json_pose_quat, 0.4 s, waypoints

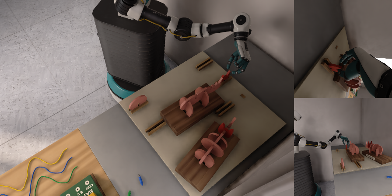R 677 -271 95, -33 -55 -77, 86 -50 0, 24, tips 15 27 124, 24 66 125, 6 66 125, -10 40 65, -21 39 60. Base. Camera 617 -1078 1008, -24 46 -85, 91 41 -3
{"arm": {"position": [0.677, -0.271, 0.095], "rotation": [0.168, 0.815, 0.468, -0.296], "gripper": 0.024, "thumb": [0.015, 0.027, 0.124], "index": [0.024, 0.066, 0.125], "middle": [0.006, 0.066, 0.125], "ring": [-0.010, 0.040, 0.065], "little": [-0.021, 0.039, 0.060]}, "base": [0.000, 0.000, 0.000]}

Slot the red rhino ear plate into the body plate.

{"arm": {"position": [0.669, -0.283, 0.063], "ring": [-0.010, 0.040, 0.066], "little": [-0.020, 0.038, 0.059]}}
